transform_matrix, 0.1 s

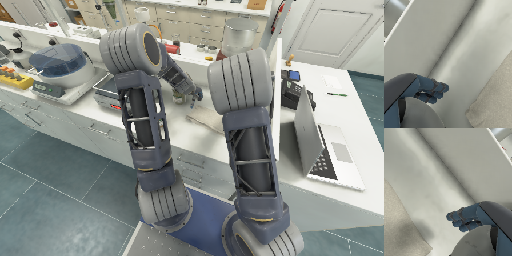R 706 5 52, 0 0 -100, 100 -3 0, 81, tips 13 -11 103, 18 87 105, 3 89 106, -10 90 102. L 727 220 59, 1 0 -100, -98 20 -1, 81, tips 12 10 103, 18 -89 104, 3 -90 105, -10 -90 102. Camera 132 26 636, 57 21 -80, 35 -94 0
right matrix: 0.032 0.999 0.000 0.706 0.999 -0.032 0.003 0.005 0.003 0.000 -1.000 0.052; gripper: 0.081; thumb: 0.013 -0.011 0.103; index: 0.018 0.087 0.105; middle: 0.003 0.089 0.106; ring: -0.010 0.090 0.102
left matrix: -0.203 -0.979 0.006 0.727 -0.979 0.203 0.003 0.220 -0.004 -0.006 -1.000 0.059; gripper: 0.081; thumb: 0.012 0.010 0.103; index: 0.018 -0.089 0.104; middle: 0.003 -0.090 0.105; ring: -0.010 -0.090 0.102

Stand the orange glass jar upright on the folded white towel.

right matrix: 0.023 1.000 -0.001 0.705 1.000 -0.023 0.002 0.003 0.002 -0.002 -1.000 0.076; index: 0.018 0.089 0.105
left matrix: -0.168 -0.986 0.005 0.712 -0.986 0.168 0.003 0.232 -0.003 -0.005 -1.000 0.087; index: 0.018 -0.089 0.105
